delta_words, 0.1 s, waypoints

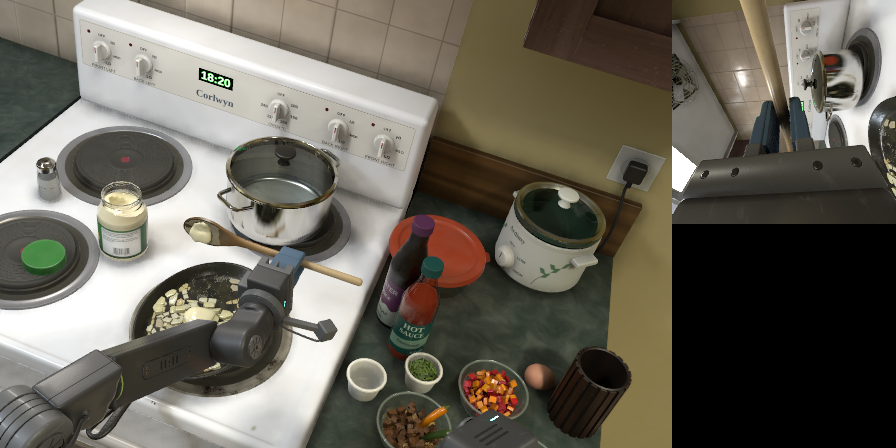R 57 816 813, 36 -2 93, 8 100 -1, 16. Camera 1060, 10 66 74, 99 -16 0

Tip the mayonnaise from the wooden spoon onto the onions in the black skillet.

R left 3 down 32 away 14 tipnear 18 cw 4 tipleft 3 close 15
